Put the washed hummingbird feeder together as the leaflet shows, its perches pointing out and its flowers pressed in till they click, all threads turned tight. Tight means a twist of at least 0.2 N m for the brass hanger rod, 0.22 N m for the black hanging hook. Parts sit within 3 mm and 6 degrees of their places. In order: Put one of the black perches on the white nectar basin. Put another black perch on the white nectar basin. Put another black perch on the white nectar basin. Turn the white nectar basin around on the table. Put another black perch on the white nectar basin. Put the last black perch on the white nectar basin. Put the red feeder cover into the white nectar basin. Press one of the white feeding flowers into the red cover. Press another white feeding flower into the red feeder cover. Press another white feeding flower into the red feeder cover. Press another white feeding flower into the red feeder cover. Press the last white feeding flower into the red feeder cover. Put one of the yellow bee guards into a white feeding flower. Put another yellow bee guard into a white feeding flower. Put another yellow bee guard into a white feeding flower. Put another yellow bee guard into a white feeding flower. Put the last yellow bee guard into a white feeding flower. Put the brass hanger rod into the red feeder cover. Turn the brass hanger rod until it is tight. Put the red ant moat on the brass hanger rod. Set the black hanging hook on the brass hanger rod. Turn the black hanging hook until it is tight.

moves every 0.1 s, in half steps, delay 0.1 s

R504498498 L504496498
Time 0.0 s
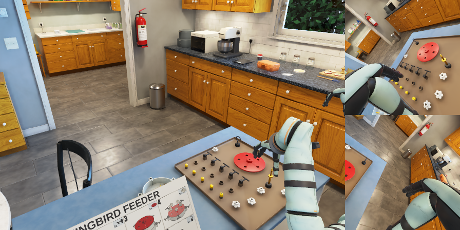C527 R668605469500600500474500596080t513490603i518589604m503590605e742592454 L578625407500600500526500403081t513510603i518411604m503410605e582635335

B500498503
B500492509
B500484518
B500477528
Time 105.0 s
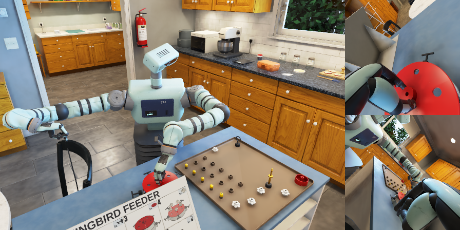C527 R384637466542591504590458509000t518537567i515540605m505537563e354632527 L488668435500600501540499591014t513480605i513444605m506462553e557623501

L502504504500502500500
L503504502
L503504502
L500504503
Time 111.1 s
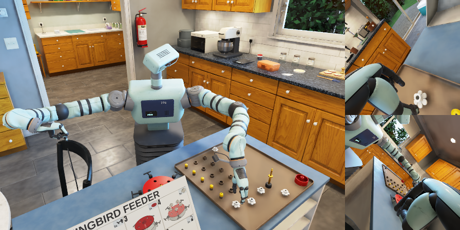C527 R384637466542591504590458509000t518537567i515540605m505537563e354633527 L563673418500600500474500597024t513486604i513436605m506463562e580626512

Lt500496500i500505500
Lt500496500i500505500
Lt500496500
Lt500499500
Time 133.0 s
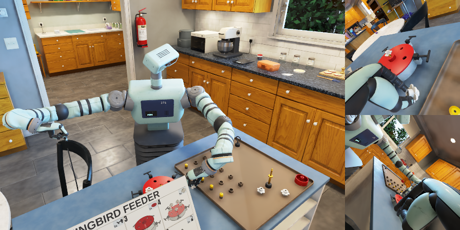C527 R384637466542591504590457509000t518537567i515540605m505537563e354632527 L520675440498599515598499519004t513473604i514450606m505463558e567640505

L460458517464502495500t501490497m500500497
L451468519464502495500
L446478519464500495500
L446486519465500494500m500500498
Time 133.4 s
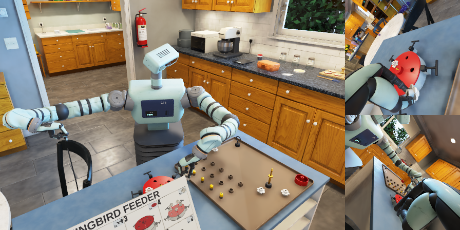C527 R384637466542590504590457509000t518537567i515540605m505537563e354632527 L511667442503599487598499518004t512473604i514450606m505463555e573641508

L446492519465502494500
L448502519465502497500
L452516517465500497500
L465518514472500497500
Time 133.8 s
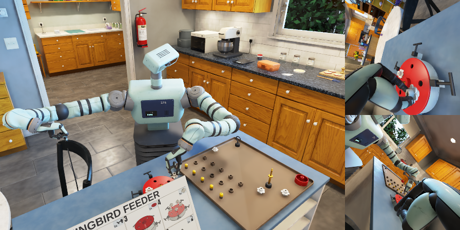C527 R384637466542591504590457509000t518537567i515540605m505537563e354632527 L499667445508592461598500518004t512473604i514450606m505463553e573645509

hold
hold
hold
hold
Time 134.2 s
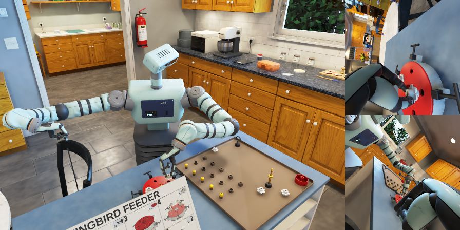C527 R384637466542591504590458509000t518537567i515540605m505537563e354632527 L496669446508588453598500518004t512473604i514450606m505463553e573647509

hold
hold
L502498501
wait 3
Lt502490497m500499499
L502500501
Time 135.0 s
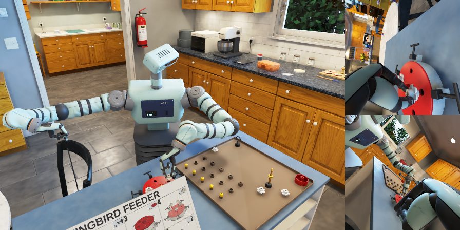C527 R384637466542591504590458509000t518537567i515540605m505537563e354632527 L496669445509588453598500518004t513473604i514450606m505463553e573647509

L500504500
L500506503
L500504503
L502504501
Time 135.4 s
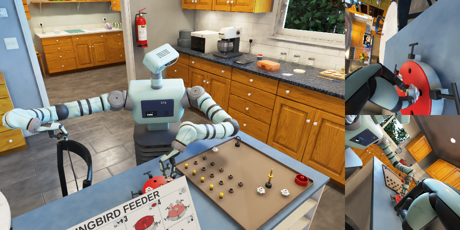C527 R384637466542591504590458509000t518537567i515540605m505537563e354633527 L495670445509588453598500518004t513473604i514450606m505462552e572648509

L503504502
L502504504
L500504503
L500504503
